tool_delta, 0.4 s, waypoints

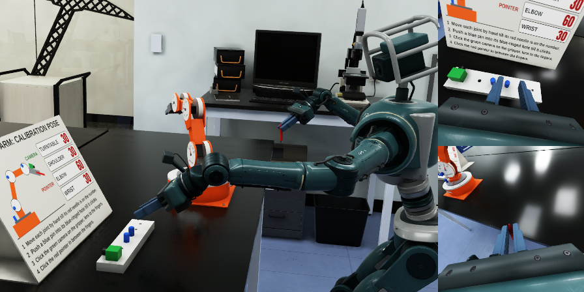R 266 417 2048, -75 58 -31, -38 -1 92, 11. L -163 464 1205, -81 57 11, 15 3 99, 32. Base. Camera 546, 1 24 97, 100 -4 0

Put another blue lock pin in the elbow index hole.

R500500500500500500490 L477497541500500498500 B500500500
